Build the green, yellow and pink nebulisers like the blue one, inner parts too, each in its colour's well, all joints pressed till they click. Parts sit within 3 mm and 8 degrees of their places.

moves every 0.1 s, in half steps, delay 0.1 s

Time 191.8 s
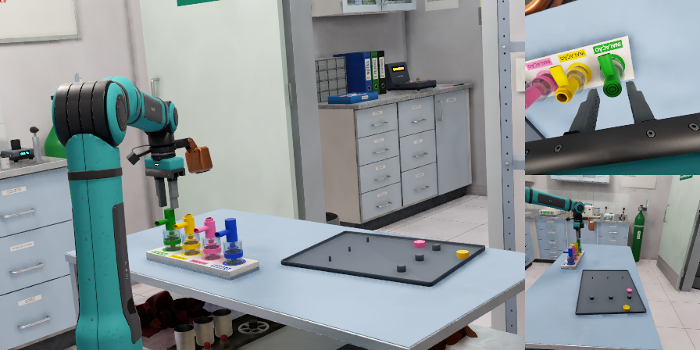C509 R431595720500600500429500571039

hold
hold
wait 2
R500504497
R499512499
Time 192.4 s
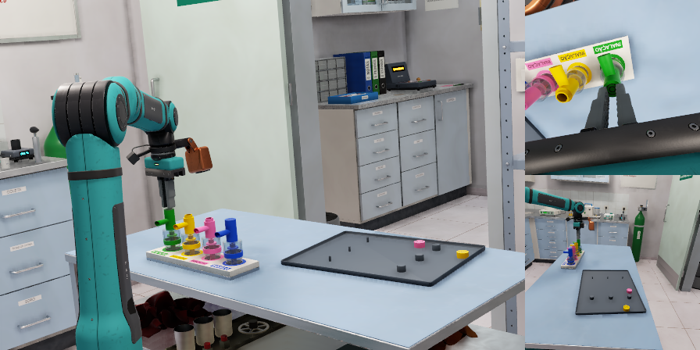C509 R431595720500600500429500571012

R499520499
R500526497
R500530497
R501540499
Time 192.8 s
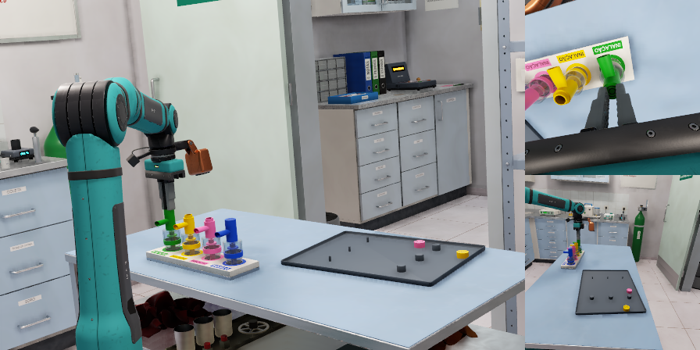C509 R431596720500600500429500571012

R501548499
R500554500
hold
R500554500
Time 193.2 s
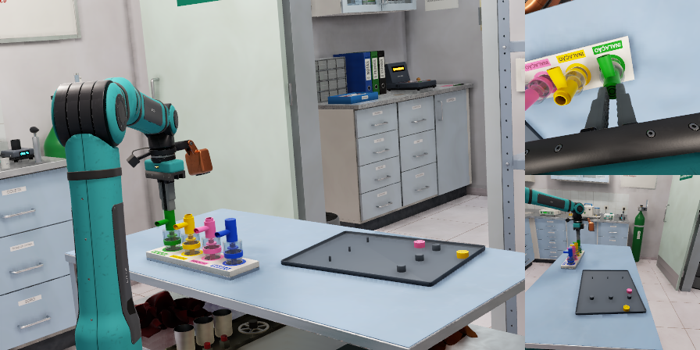C509 R431596720500600501429499571012

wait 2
R500546500
R500536500
R500520500
R500506500
R500496500
R500488497500500500529
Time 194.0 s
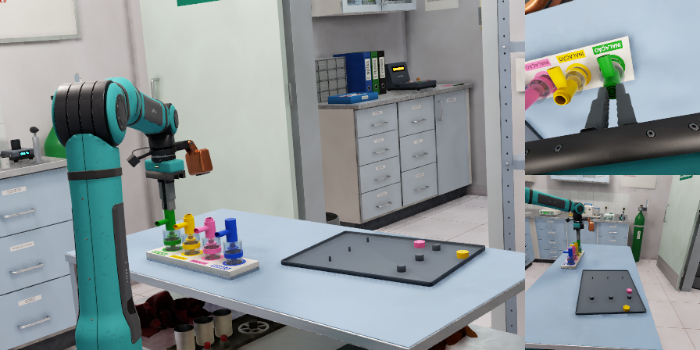C509 R431596720500600501429500571012

R499488496
R499488496
hold
hold
